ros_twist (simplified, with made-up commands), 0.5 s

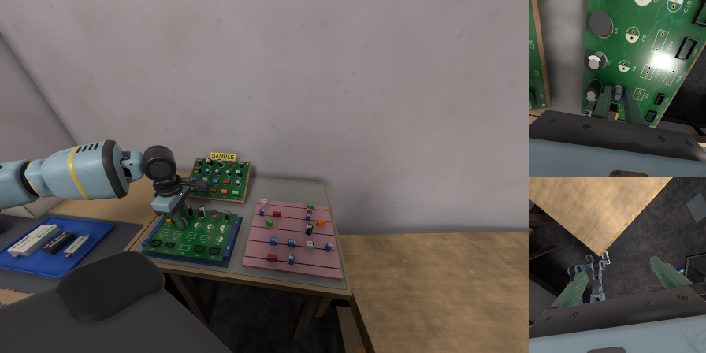R 341 -363 218, 0 0 -100, 0 -100 0, 110. L 373 463 34, 0 0 -100, -91 -41 0, 22. Base. Head 32 36. Camera 196 46 472, 69 43 -59, 53 -85 0

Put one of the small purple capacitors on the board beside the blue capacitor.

right_twist: {linear: {x: 0.000, y: 0.000, z: 0.000}, angular: {x: 0.00, y: 0.00, z: 0.00}}
right_gripper: {position: 0.110}
left_twist: {linear: {x: 0.019, y: -0.021, z: 0.081}, angular: {x: 0.00, y: 0.00, z: 0.00}}
left_gripper: {position: 0.022}
cmd_vel: {linear: {x: 0.000, y: 0.000}, angular: {z: 0.000}}
head: {pan: 0.00, tilt: 0.00}
